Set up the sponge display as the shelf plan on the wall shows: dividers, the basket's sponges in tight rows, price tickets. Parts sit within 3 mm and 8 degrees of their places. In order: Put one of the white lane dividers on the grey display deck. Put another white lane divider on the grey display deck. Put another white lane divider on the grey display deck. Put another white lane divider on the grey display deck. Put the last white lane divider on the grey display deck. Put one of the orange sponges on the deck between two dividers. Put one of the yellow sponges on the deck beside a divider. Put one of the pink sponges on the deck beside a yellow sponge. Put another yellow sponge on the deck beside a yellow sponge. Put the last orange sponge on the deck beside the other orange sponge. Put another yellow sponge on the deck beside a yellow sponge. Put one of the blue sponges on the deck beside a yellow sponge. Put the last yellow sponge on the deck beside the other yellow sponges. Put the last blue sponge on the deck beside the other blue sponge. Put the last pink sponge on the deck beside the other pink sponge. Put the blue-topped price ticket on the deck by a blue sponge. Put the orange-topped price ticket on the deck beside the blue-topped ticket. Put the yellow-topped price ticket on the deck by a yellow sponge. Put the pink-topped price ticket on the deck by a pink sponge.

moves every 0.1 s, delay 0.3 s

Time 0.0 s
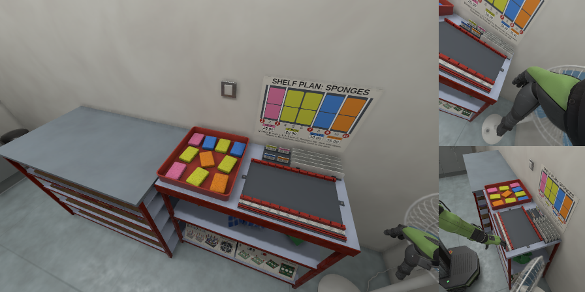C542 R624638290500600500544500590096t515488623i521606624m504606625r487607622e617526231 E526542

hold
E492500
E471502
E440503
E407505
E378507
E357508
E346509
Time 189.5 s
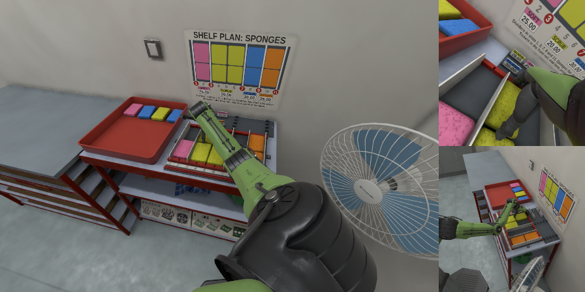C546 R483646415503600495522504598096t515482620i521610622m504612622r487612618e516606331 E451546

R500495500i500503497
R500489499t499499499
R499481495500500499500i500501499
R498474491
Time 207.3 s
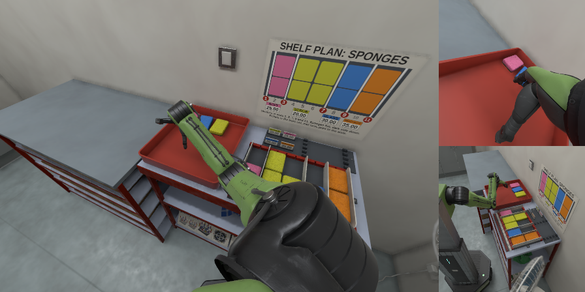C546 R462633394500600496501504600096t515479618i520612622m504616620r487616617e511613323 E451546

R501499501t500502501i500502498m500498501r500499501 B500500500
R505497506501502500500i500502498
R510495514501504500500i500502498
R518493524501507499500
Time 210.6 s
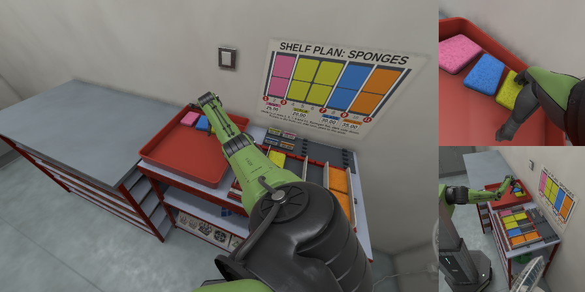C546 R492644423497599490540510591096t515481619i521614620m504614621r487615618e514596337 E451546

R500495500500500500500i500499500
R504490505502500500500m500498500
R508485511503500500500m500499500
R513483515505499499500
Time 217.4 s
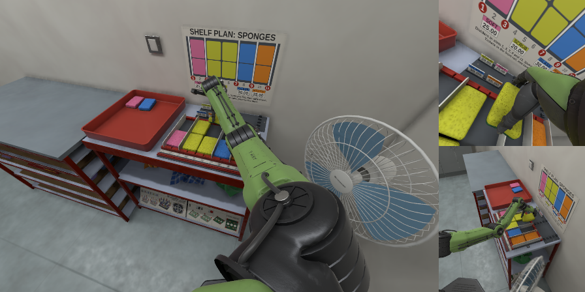C546 R496627433499600500534500594096t515491624i521603625m504604625r487599621e516590341 E451546

R501499499
R499500497500499500500
R492503494498498499500
R486507491497496499500
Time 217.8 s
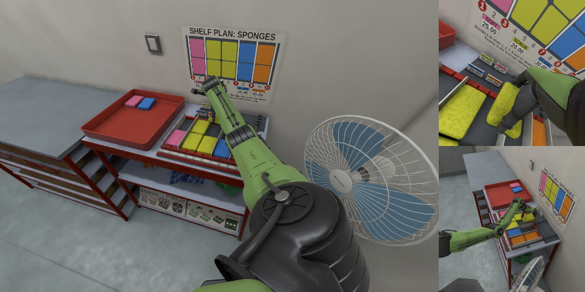C546 R496627432499600500534500594096t515491624i521603625m504604625r487599621e517590340 E451546

R484510490497496499500
R488515491497497499500
R494519494498498500500
R499521498
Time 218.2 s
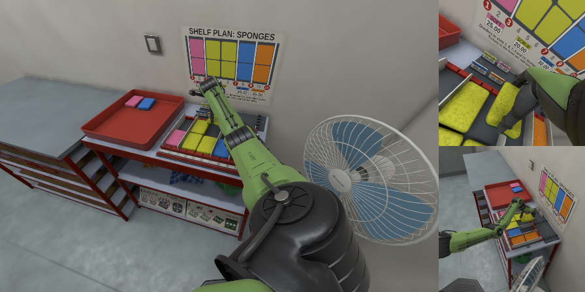C546 R493628430500600498532502595096t515491624i521603625m504604625r487599621e515591340 E451546

R500523500
R500523500501500501500
R500521500
R500517500
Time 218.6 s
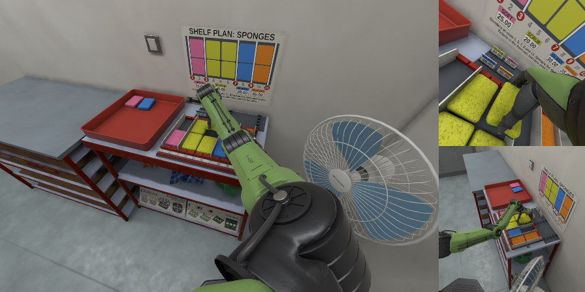C546 R490636428501600495529504596096t515491624i521603625m504604625r487599621e514594339 E451546

R500512500500500501500
R500508500t500501500r500499500
Rt500498499i500503499m500503499r500504499
Rt500493497i500508497m500508497r500511497
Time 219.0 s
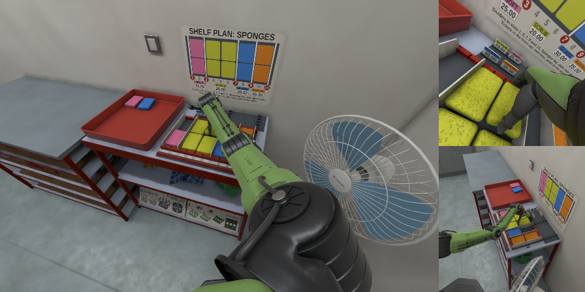C546 R490644428500600496528504596096t515491624i521603625m504604625r487599621e513595337 E451546

Rt500491495i500509495m500509496r500513497
Ri500507496m500508497r501511497
Rm500505498r500505499
Rt501499499m500503498
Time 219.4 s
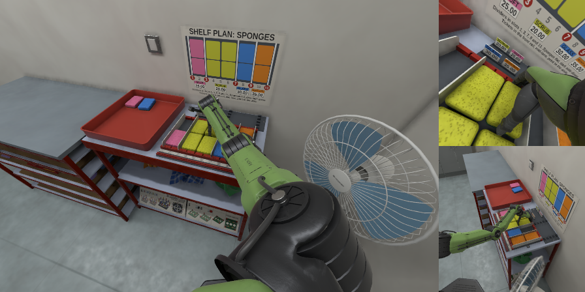C546 R490646428499600497528504596096t515488623i521605624m504605625r487603621e513596338 E451546

Rt501500500m500500499r500499500
Rm500499500
Rm500499501
Rt499500500
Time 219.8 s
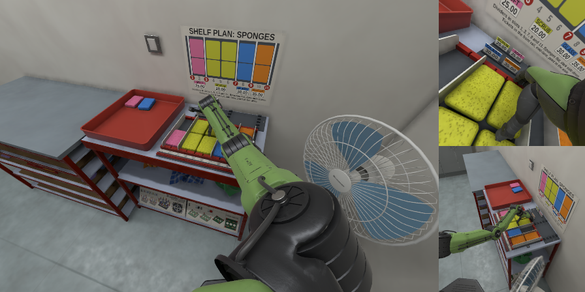C546 R490647428499600496528504596096t515480619i521613620m504615621r487615618e513596337 E451546

hold
R500498499t499498499i500502499m500502499r500502499
R500494500
R500487498500500499500m500501499r500502499
R498478494500500498500
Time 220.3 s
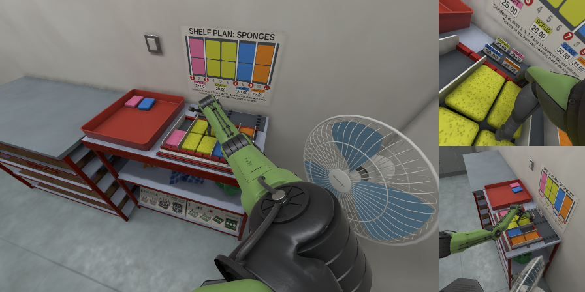C546 R490647428499600496528504596096t516481619i521613620m504614621r487614618e513596337 E451546

R497474490499500498500
R496475489499500498500
R497481490
R498490494
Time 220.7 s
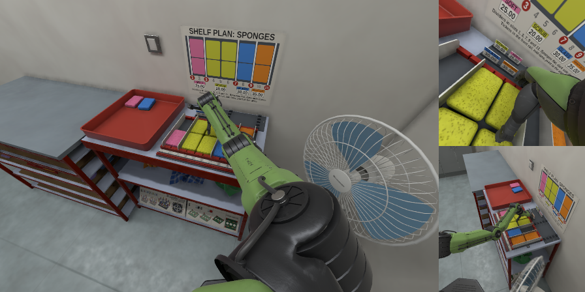C546 R490643427500600496529504596096t515479618i521615619m504616620r487616617e514596337 E451546

R499496498
hold
R499499500500500500500
hold
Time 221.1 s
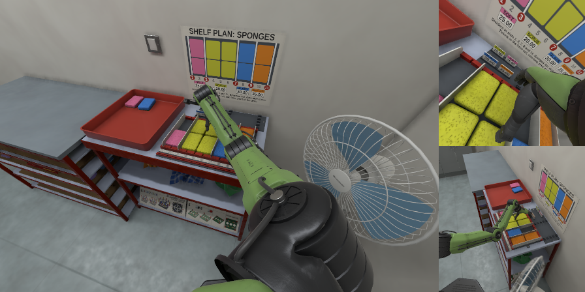C546 R489633423503600496529503596096t515479618i521615619m504615620r487616616e516597337 E451546

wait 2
R498498494499501500500
R495497488499503501500
R492503480498504501500
R491511475497505501500
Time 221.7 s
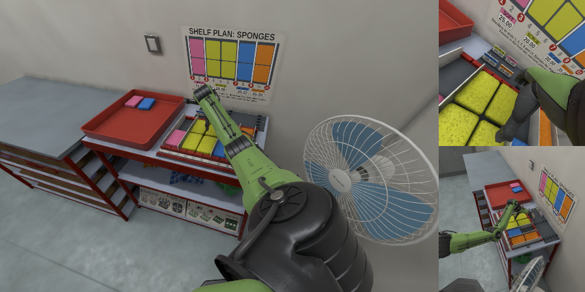C546 R489633423502600495529504596096t515479618i521615619m504615620r487616616e515597337 E451546

R493518478496504501500
R496522485497502500500
R498521492498501500500
R499516497499500500500
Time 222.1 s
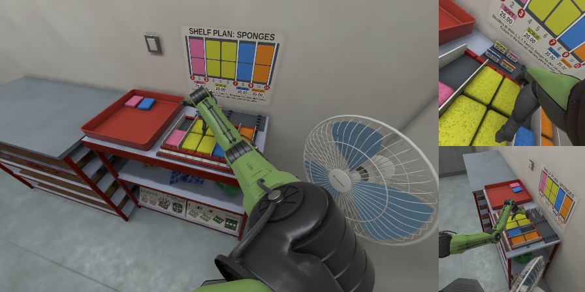C546 R486634415501600493534507594096t515479618i521615619m504615620r487616616e516601334 E451546

R500511500
R500507500
R499504499
R498501497
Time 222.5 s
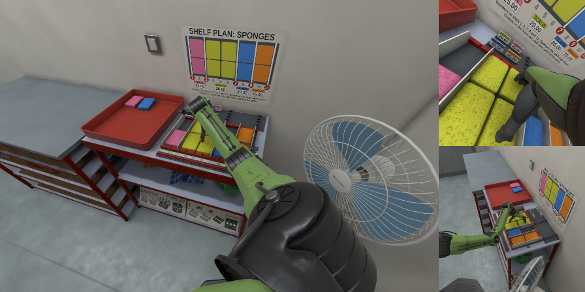C546 R485642411500599490536510593096t515479618i521615619m504615620r487616616e516605331 E451546

R498497498
R498493499i500499500
R498486500
R499480500
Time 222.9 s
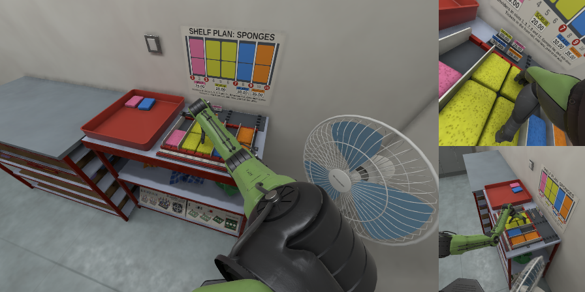C546 R485644411500599490535509593096t515479618i521616619m504616620r487616616e516606331 E451546

R499479501
R500483500
R500490500
R500495500
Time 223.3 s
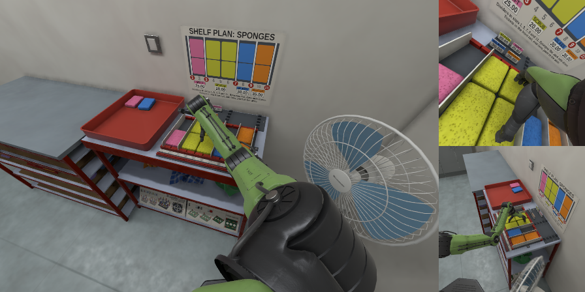C546 R484639410500599490535509593096t515479618i521615619m504616620r487616616e516604332 E451546

R500498500
hold
hold
hold
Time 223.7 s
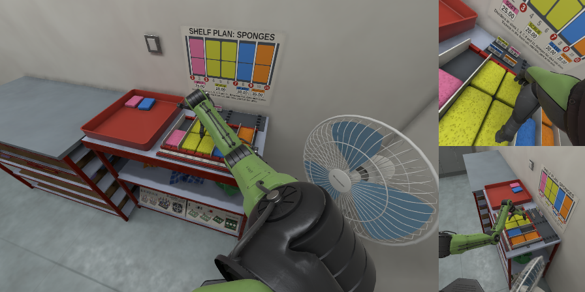C546 R484634411501599490536509593096t515479618i521615619m504616620r487616616e516603333 E451546

R500498501502499500500
R501495503505498500500
R503494506509495500500
R503495507512493500500
R503502505513492500500
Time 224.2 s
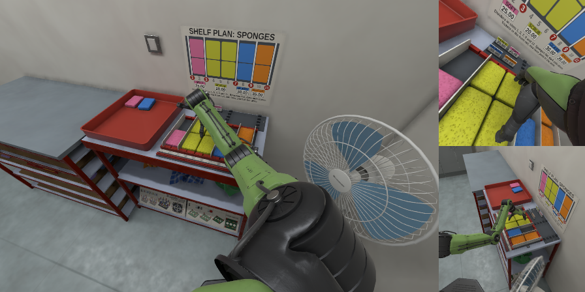C546 R484634411501600491535509593096t515479618i521615619m504616620r487616616e516603333 E451546

R503510503513492501500
R502519500510493501500
R502522499506494501500
R501520499503496501500
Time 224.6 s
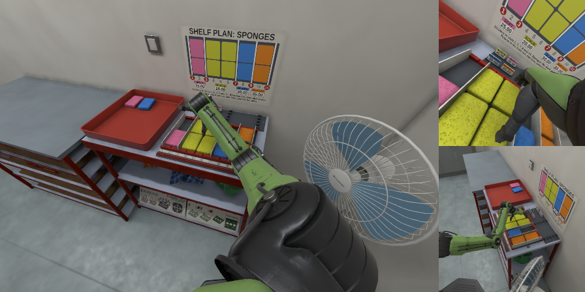C546 R485632414501600506527494596096t515479618i521615619m504616620r487616616e523606330 E451546

R500516499501498501500
R499512499
R499507500
R499503502
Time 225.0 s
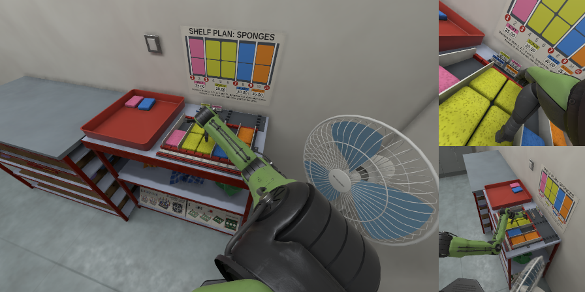C546 R486640414499599516518484597096t515479618i521615619m504616620r487616616e530611326 E451546

R499501503501499500500
R499498502501500500500
R501493501
R501485501500502499500
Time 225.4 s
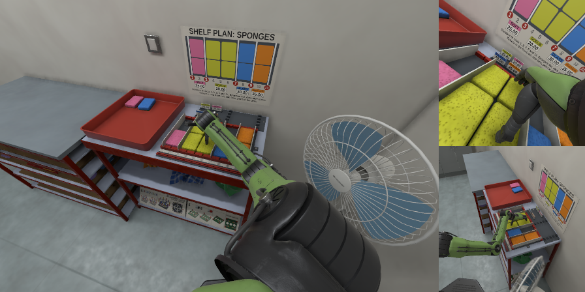C546 R486644414497599516518485597096t515479618i521615619m504616620r487616616e529612325 E451546

R502479500
R501479499500502499500
R501483499500501499500
R500490500
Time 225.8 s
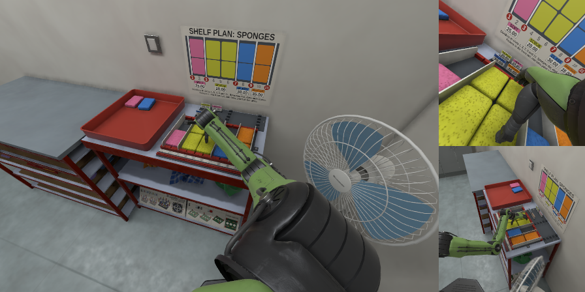C546 R486641415498599516518484597096t515479618i521615619m504616620r487616616e529611326 E451546

R500495500
R500498500
hold
hold
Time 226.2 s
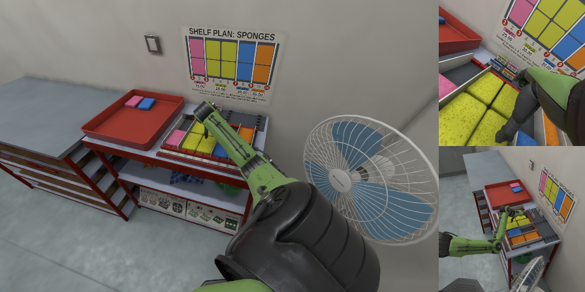C546 R486634415500599517520484597096t515479618i521615619m504616620r487616616e529609328 E451546

hold
R505491511499502499500
R512483522498504498500
R518485529497505498500
R520494528496505498500
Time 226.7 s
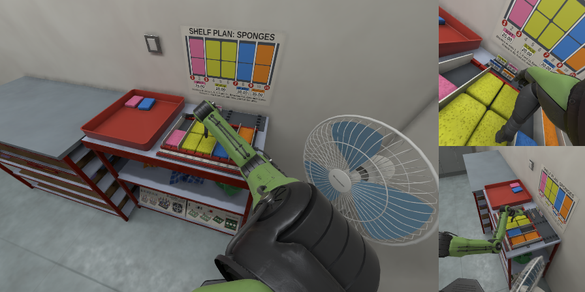C546 R486633415500599517520484597096t515479618i521615619m504616620r487616616e529609328 E451546

R515497518
hold
hold
hold
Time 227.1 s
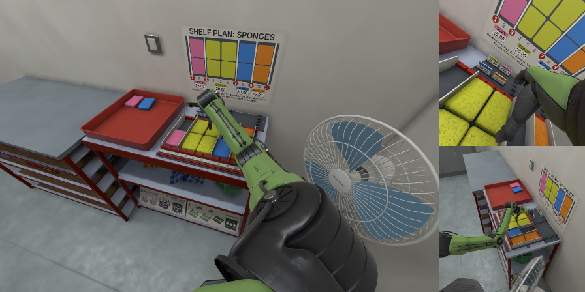C546 R492629424503599513525487596096t515479618i521615619m504616620r487616616e524601334 E451546

hold
hold
B502500501
B508500502
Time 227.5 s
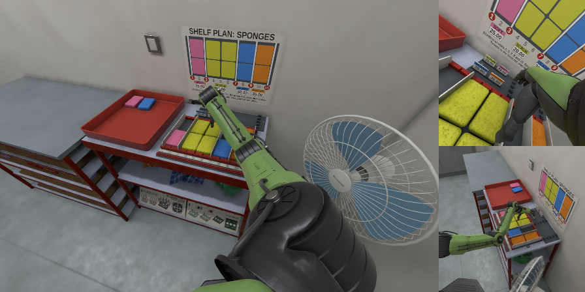C546 R494628427504599512526488596096t515479618i521615619m504616620r487616616e524600335 E451546

B517500504
B528500506
B537500509
B545500510
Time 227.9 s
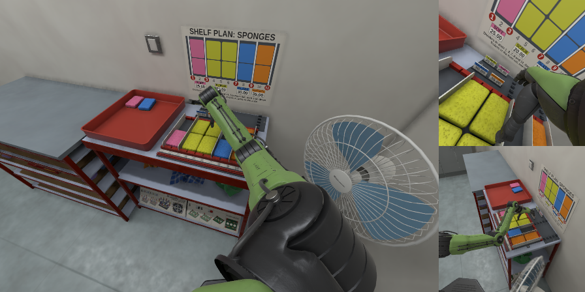C546 R494628427504599512526488596096t515479618i521615619m504616620r487616616e523600336 E451546

B552501512
B558501514
B563501514
B568501514
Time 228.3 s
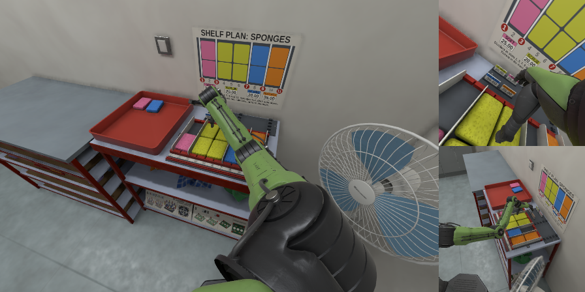C546 R494628427504599512526488596096t515479618i521615619m504616620r487616616e521600337 E451546

B571501516
B572501516
B572501516
B571501516
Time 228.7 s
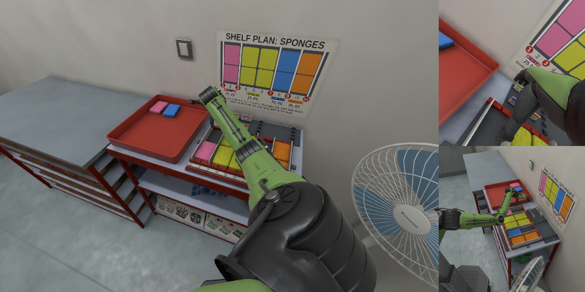C546 R494628427504599512526488596096t515479618i521615619m504616620r487616616e524600335 E451546

B568501516
B564501514
B559501513
B553501511
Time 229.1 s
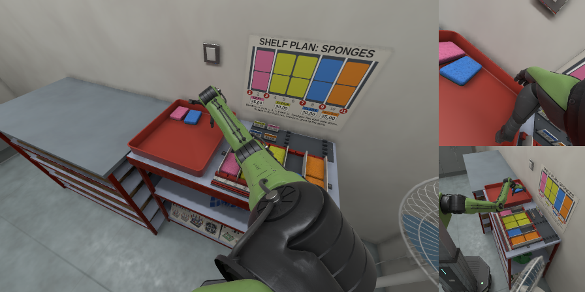C546 R494628427504599512526488596096t515479618i521615619m504616620r487616616e524600335 E451546

B545501510
B537500508
B528500505
B519500504
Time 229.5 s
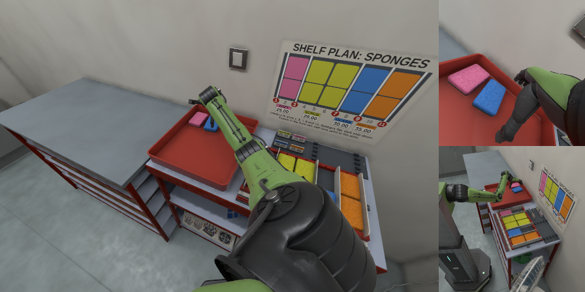C546 R494628427504599512526488596096t515479618i521615619m504616620r487616616e522600337 E451546

B510500503
hold
hold
hold
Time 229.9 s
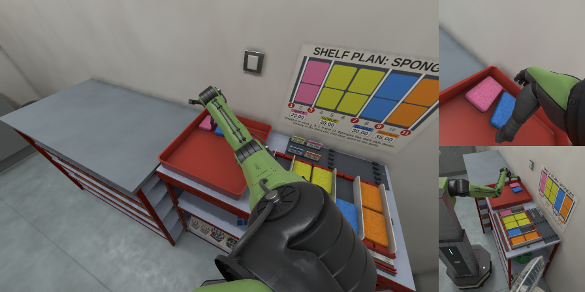C546 R495629427504599511526488596096t515479618i521615619m504616620r487616616e524600335 E451546

hold
hold
R511504504497502498500r500498501
R523507508494504496500t500504501i500499500m500499500
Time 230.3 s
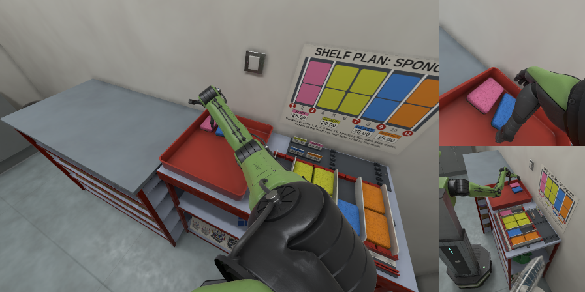C546 R494628427504599512526488596096t515479618i521615619m504616620r487616616e524600335 E451546

R525510508493504497500t500502501i500498501m500498501
R518510506495503498500t500503501i500499500m500499500
R510507502497502499500
R505503500
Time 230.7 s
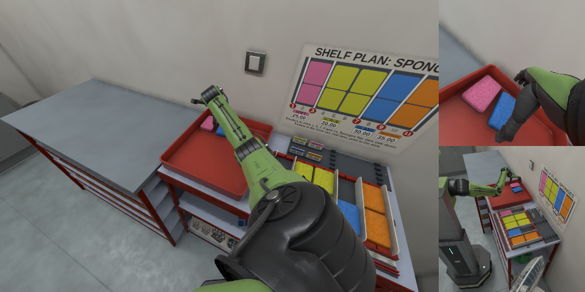C546 R497629428506599509528490596096t515479618i521615619m504616620r487615617e524598337 E451546

hold
R501500500
hold
hold
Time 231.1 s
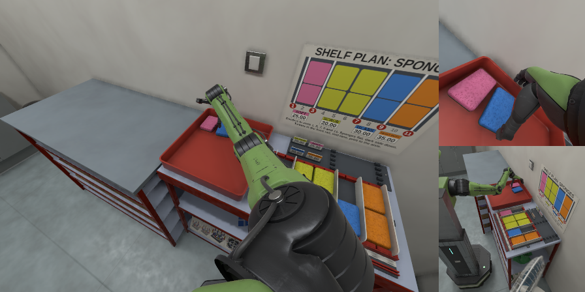C546 R504633430509600502531496595096t515482619i521613619m504614620r487614617e523596338 E451546

hold
R498506501500500501500
R496513503501500502500
R496521503501499502500
R497526502501499502500
R499526501501500502500
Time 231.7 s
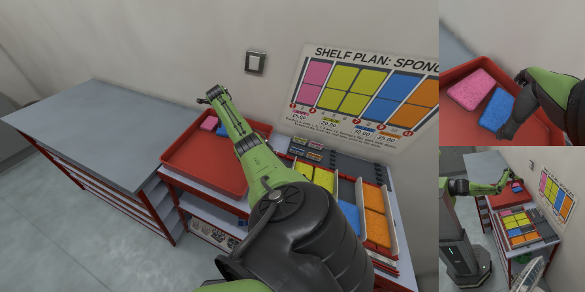C546 R504634430508600502531496595096t515483619i521613619m504614620r487614617e523596338 E451546

R500522500501500502500
R500516499
R499511499500500501500
R500505500
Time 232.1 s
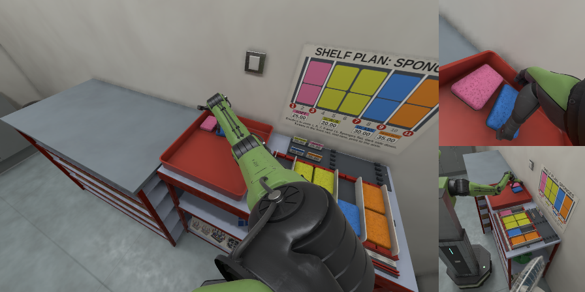C546 R503644431505600503531496595096t515482619i521613619m504614620r487614617e521597337 E451546

hold
hold
Rt500500501i500501501m500499502r500497502
Rt500507505i500492506m500490506r500495503
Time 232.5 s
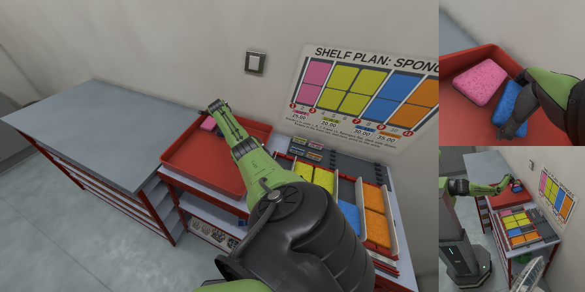C546 R503649431504600503531496595096t515482619i521613619m504614620r487614617e521598336 E451546

Ri500490506m500490505r500495503
Rt500503501i500496501m500499500r500495503
Rt500506502i500497501m500499500r500493502
R500497500m500499501
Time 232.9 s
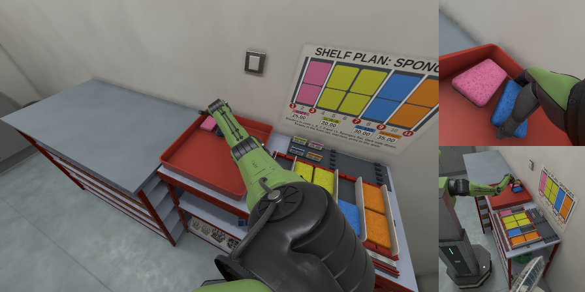C546 R503649431503600503531496595096t515485622i521611622m504610624r488611620e521598336 E451546

R499492500500500499500i500499500r500495500
R499482500m500498501
R499473500499500498500t500505502i501500500r500497500
R499464500499500498500i500501500
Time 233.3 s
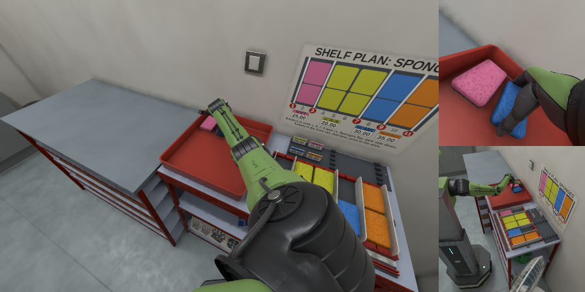C546 R503648431504600503531496595096t515488623i521605624m504607625r488605622e521598336 E451546

R499461500i500501500m500498501
R500466500500501499500t500505501i500499500m500497500r500497500
R501475499r500496500
R500488499t500503501m500497500
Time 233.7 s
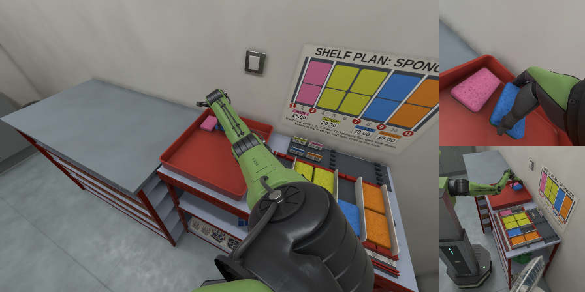C546 R502638431506600503531496595096t515489624i521603625m504606625r487603621e521596338 E451546

R500496500t500503501i500501500m500498500r500497500
Rr500497500
hold
hold
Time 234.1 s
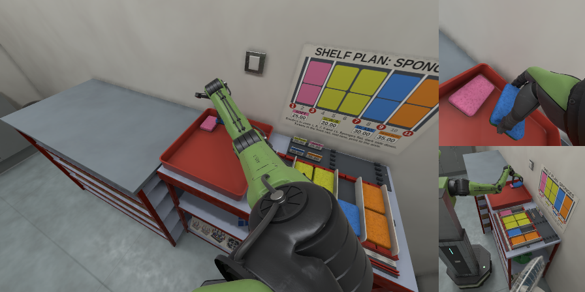C546 R503627431507600503532495595096t515490624i521600626m504603625r487600621e522593339 E451546

Rt499503501
R497499500499499500500
R490496501499498501500
R482493502499497503500
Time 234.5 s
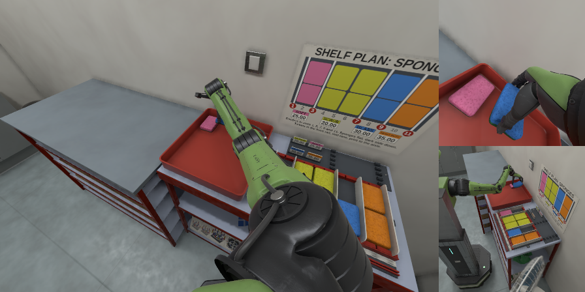C546 R503627431507600503532495595096t516491624i521602625m504603625r487599621e522593339 E451546

R479491502499497503500t500502501
R482491502500497503500
R490495501
hold
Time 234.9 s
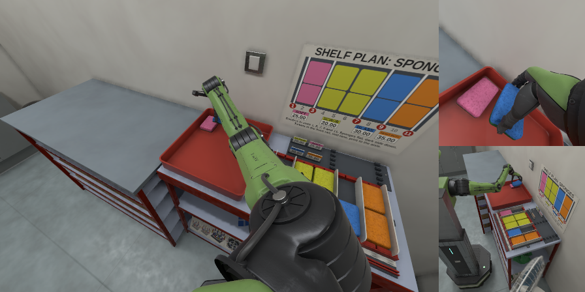C546 R497625432504600501529497596096t515491624i521602625m504603625r487599621e519592340 E451546

hold
B499500499
B494500498
B486500495
B477500492
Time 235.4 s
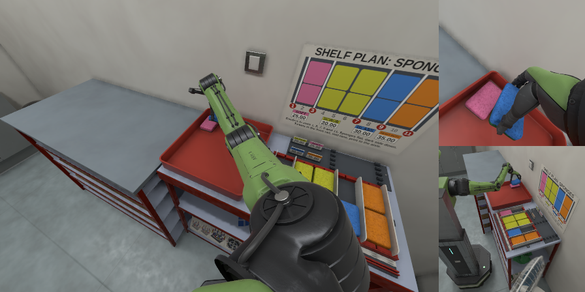C546 R494624432502600501527498596096t516490624i521602625m504603625r487599621e516590341 E451546

B468500489
B459501486
B452501483
B446501482
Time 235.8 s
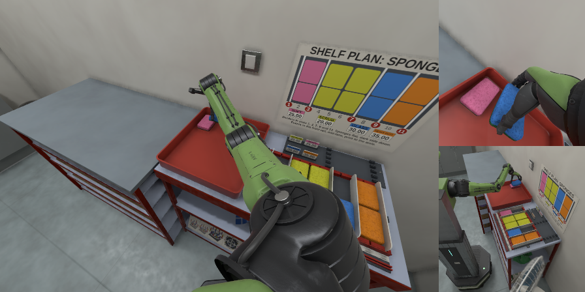C546 R494624432503600501527498596096t516490624i521602625m504603625r487599621e517590340 E451546

B440501481
B435501478
R501499499 B431501477
B428502476
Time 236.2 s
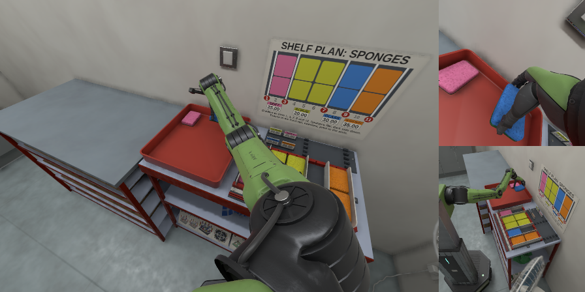C546 R494624432502600501527498596096t516490624i521602625m504603625r487599621e516590340 E451546

B427502475
B427502476
B429501478
B431501478
